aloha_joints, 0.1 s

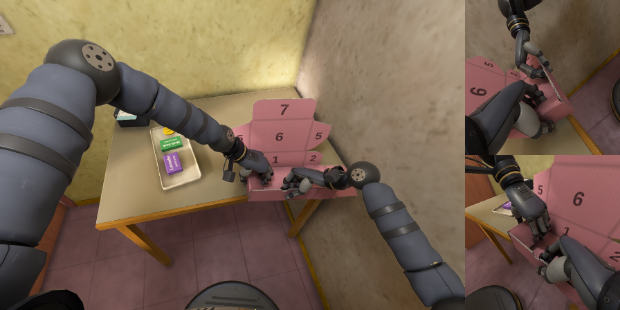R joints 9 34 -18 101 72 -68 -1, 440 -147 840, -34 48 -81, 86 50 -6, 0, tips 13 39 124, 20 55 126, 5 51 123, -11 46 119, -27 49 109. L joints 97 5 -142 85 -11 11 106, 482 -47 839, 0 1 -100, -10 100 1, 43, tips 17 -17 124, 23 -75 124, 4 -76 125, -12 -73 121, -27 -71 110. Torso joints 738. Base. Head 3 52. Camera 119 3 1443, 61 4 -79, 6 -100 0
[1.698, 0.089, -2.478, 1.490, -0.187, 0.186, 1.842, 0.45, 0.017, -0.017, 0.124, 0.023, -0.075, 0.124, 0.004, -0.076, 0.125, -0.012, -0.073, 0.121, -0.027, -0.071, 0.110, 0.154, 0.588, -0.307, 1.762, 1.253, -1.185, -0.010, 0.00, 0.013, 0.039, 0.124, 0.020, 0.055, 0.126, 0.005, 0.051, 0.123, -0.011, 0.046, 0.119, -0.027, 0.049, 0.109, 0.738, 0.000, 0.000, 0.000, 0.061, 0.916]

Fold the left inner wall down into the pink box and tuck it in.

[1.658, 0.110, -2.476, 1.460, -0.202, 0.182, 1.816, 0.29, 0.016, -0.024, 0.124, 0.021, -0.071, 0.125, 0.004, -0.074, 0.125, -0.012, -0.072, 0.121, -0.027, -0.071, 0.110, 0.169, 0.584, -0.315, 1.752, 1.265, -1.200, -0.014, 0.00, 0.013, 0.071, 0.108, 0.019, 0.033, 0.115, 0.005, 0.046, 0.121, -0.011, 0.046, 0.119, -0.027, 0.049, 0.109, 0.737, 0.000, 0.000, 0.000, 0.061, 0.916]
